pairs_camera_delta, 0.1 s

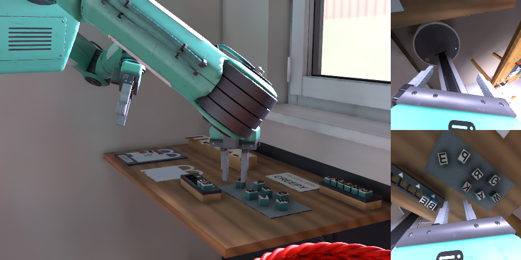R 94 110 1144, 1 98 20, 94 6 -34, 34. L -180 -35 1155, -20 95 -22, 16 -19 -97, 110. Camera 393, -1 -98 -19

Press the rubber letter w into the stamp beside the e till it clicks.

R: position x=+47 y=+5 z=-26 rotation rx=+0.2 ry=+25.5 rz=+5.0 | L: position x=+0 y=+0 z=+0
